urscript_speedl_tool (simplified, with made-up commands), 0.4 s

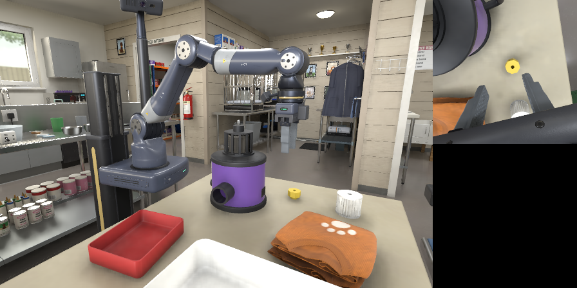R 200 144 635, 0 100 0, 56 0 83, 50. Base. Camera 299, 0 21 98, 100 1 0

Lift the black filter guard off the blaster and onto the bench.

speedl(in_tool([0.117, -0.083, -0.185, 0.01, 0.01, 0.16]), a=5)
rq_move(138)
set_base([0.000, 0.000, 0.000])
